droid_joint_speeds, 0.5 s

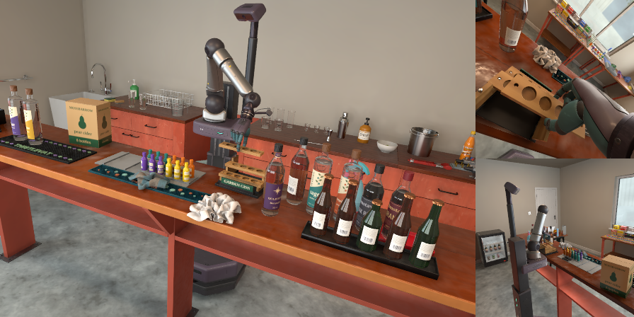R joints -18 27 42 108 -69 53 104, 422 318 165, 0 0 -100, 100 -8 0, 29, tips 15 17 124, 16 76 125, 6 45 63, -10 43 56, -22 42 51. Torso joints 858. Base. Camera 1826 819 674, -88 -32 -35, -37 92 9

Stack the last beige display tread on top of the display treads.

[-0.19, 0.19, -0.01, -0.09, -0.13, 0.10, 0.22, 0.86, 0.000, 0.000, 0.000, 0.000, 0.000, 0.000, 0.000, 0.000, 0.000, 0.000, 0.000, 0.000, 0.000, 0.000, 0.000, 0.000, 0.000, 0.000, 0.000]
